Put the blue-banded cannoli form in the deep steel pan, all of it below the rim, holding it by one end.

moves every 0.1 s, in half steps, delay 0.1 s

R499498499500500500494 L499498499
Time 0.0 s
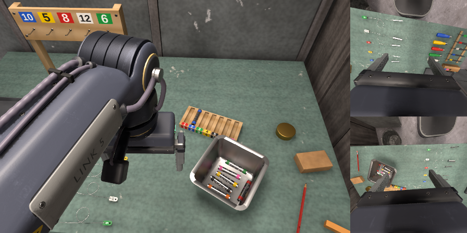C551 R483602304500600500400500503110e457536230 L388617325500600500400500504110e335541271

R502504510
R508514527500500500484
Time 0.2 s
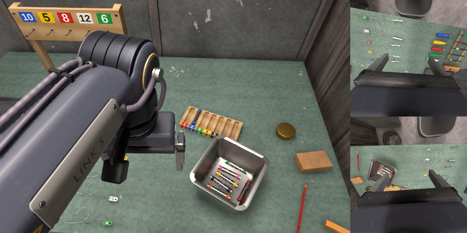C551 R483602304500600500400500503110e457536230 L389617326500600500400500504110e335541271

R517526549501502499500
R523536569504506498489
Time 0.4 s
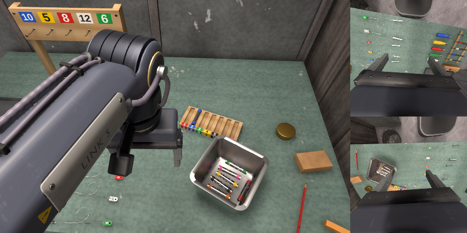C551 R484604308500600500400500503094e456536234 L389617325500600500400500504110e335541271

R528542581507510498500
R530544585508512497489
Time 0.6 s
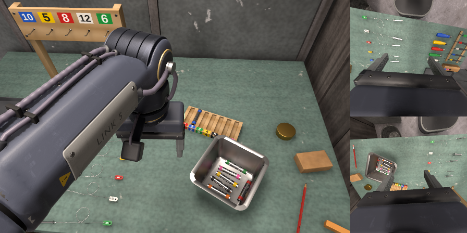C551 R487609316500600501400500506083e456536242 L389617326500600500400500504110e335541271

R530544585511514497500
R530544585511514497490
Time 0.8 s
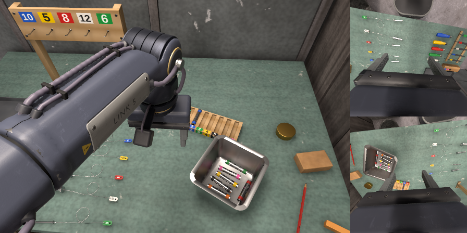C551 R490614325501600504401501511072e455539252 L389617326500600500400500504110e335541271

R531546587511514497500
R531548587511514497489
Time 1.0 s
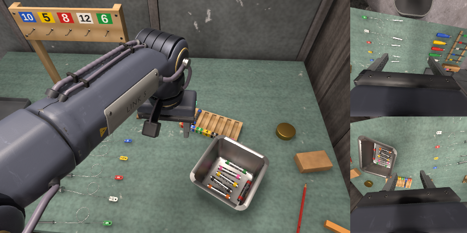C551 R494619335502600508401501516062e456542260 L389617325500600500400500504110e335541271

R528548584511514497500 L497500497
R528550584511514497489
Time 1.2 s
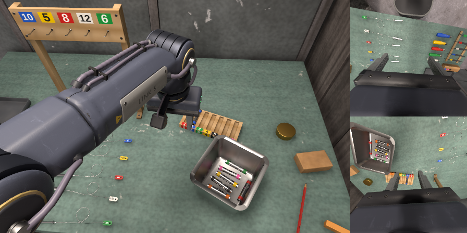C551 R497624344504599511402501521051e457547269 L389617326500600500400500504110e335541271

R528552584511514497500
R528554581511516497494
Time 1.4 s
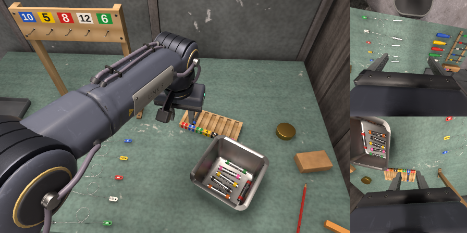C551 R501630353505599514403501526040e458553277 L388617325500600500400500504110e335541271

R528558578511516497500
R526560574511514497500
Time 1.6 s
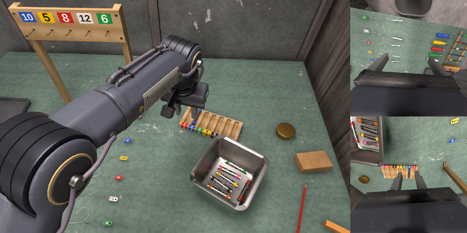C551 R504636362507598517405501532034e460560284 L388617325500600500400500504110e335541271

R525566573511512497500
R522570567510510498500
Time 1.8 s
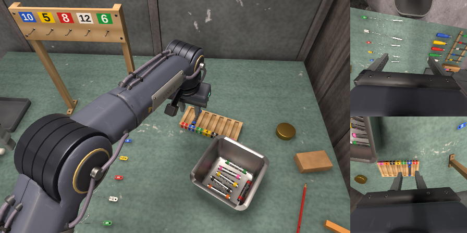C551 R507643370509598520407501536034e462569290 L388617325500600500400500504110e335541271

R519574556507508498500
R514580543504506498500
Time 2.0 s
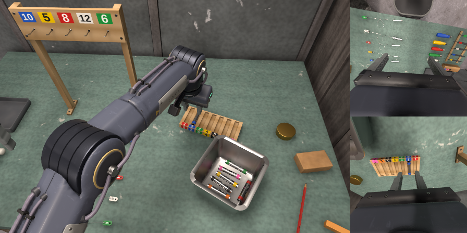C551 R510654378510597522408500540034e465584298 L388617325500600500400500504110e335541271

R506568525
R502552510
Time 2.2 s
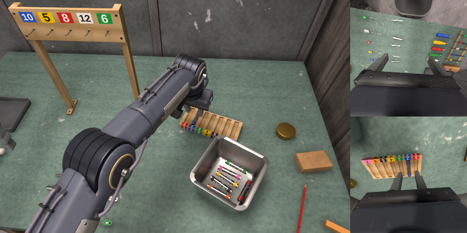C551 R511660381510597523409500541034e465589299 L389617325500600500400500504110e335541271

R499528501
hold
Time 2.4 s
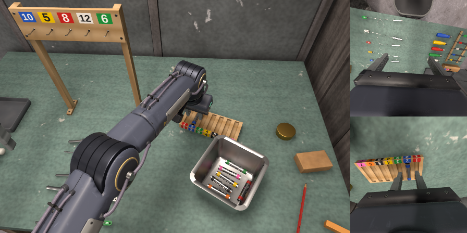C551 R511665382510597523409500541034e466595301 L388617325500600500400500504110e335541271

hold
hold
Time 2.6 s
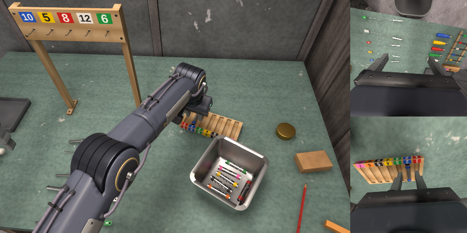C551 R511666382511597523409500541034e466595301 L388617325500600500400500504110e335541271

R500498497
R500498497501500499497
R498502496
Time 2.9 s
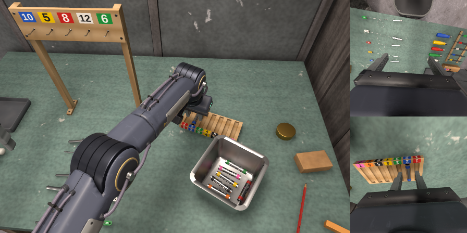C551 R511666382511597523409500541034e466595301 L388617325500600500400500504110e335541271

R497506494
R497508494
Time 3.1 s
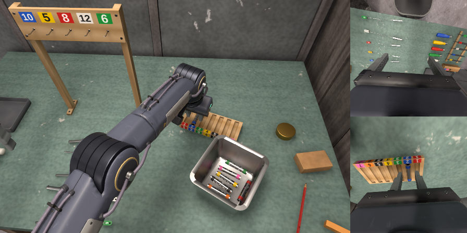C551 R511666382511597524409500541034e466594300 L388617325500600500400500504110e335541271

R498508496
R498508496500500500497
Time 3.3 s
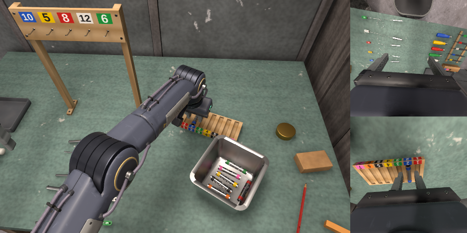C551 R511667381511597524409500541031e466594300 L388617325500600500400500504110e335541271

R498510496
R497508497500500500497
